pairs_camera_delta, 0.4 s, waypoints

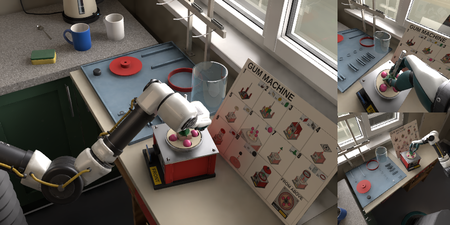R 45 36 1172, -23 48 85, 74 -47 47, 9, tips 16 34 124, 24 59 125, 7 58 125, -10 43 56, -22 42 51. Base. Camera 969, 0 -75 -66

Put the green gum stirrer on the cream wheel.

position x=+0 y=+0 z=+0 grip=+21 thumb thumb_x=+0 thumb_y=-11 thumb_z=+0 index index_x=+0 index_y=+12 index_z=+0 middle middle_x=+0 middle_y=+13 middle_z=+0 ring ring_x=+0 ring_y=-2 ring_z=+3 little little_x=+0 little_y=-2 little_z=+2 | base forward=+0 left=+0 turn_left=+0.0
